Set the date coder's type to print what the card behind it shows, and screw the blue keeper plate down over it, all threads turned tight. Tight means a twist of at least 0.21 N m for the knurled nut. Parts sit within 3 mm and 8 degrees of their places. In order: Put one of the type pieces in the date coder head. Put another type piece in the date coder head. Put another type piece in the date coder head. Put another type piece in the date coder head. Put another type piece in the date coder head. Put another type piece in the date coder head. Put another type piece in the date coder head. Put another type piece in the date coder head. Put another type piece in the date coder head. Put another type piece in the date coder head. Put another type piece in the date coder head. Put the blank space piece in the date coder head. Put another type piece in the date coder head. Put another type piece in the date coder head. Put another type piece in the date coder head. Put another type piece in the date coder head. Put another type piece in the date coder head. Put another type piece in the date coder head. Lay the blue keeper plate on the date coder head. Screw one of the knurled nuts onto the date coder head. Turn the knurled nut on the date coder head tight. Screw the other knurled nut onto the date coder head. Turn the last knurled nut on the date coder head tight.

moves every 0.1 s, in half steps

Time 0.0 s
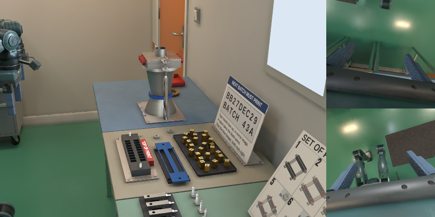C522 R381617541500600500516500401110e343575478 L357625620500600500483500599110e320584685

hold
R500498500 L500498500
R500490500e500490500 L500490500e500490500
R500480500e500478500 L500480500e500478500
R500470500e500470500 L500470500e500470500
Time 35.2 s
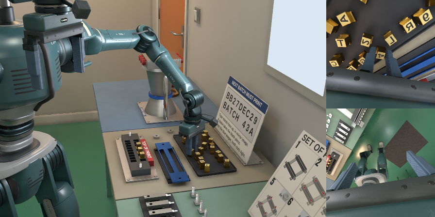C522 R449558431500600500454500411110e381516404 L527681582500600500439500421023e481577617

L500506500500498500500
L500502500500498500477
L500500500500500500500
hold
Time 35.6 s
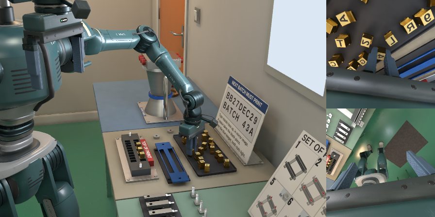C522 R449558431500600500454500411110e381516404 L527681582500600500439500421015e481577617

hold
L500498500
L500484500
L500466500
L500444500
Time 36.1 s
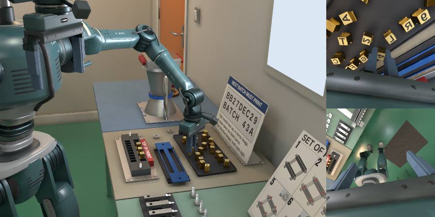C522 R449558431500600500454500411110e382516404 L527678582500600500439500421015e480576618

L496434500500496500500
L483448503500482500500
L469470502500462500500
L447488505500438500500
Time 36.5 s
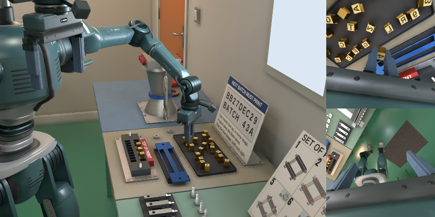C522 R449558431500600500454500411110e382516404 L524666583501600500451500413015e473573624

L428498507500416500500
L414500508500400500500
L408500509499394503500
L407500510498392501500
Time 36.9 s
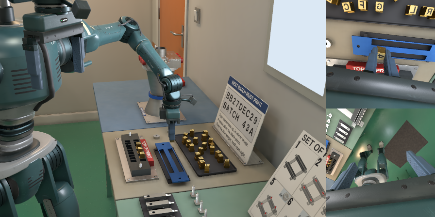C522 R449558431500600500454500411110e382516404 L508666584501600500511500401015e462571631

L407500510500388500500
Re500498500 L408500509501390502500e440492523
L406502509501390502500
L407502508500392500500
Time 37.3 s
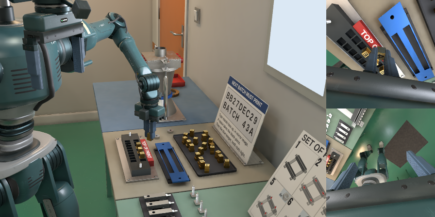C522 R449558431500600500454500411110e382516404 L485666587500600500587500450015e448568637

L411500510498396501500e432492514
L428500507498412501500e437498511
L445502504500434500500
L467510503500458500500
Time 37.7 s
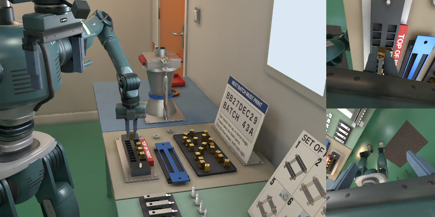C522 R449558431500600500454500411110e381516404 L470666588500600500600500509015e435566639

L485518502500480500500
L496526500501494502500
L500528500
L501518502500500500500
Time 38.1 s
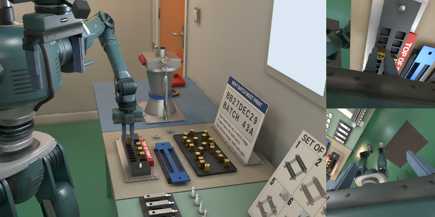C522 R449558431500600500454500411110e381516404 L467672589500600500597500523015e438568639

hold
hold
hold
hold
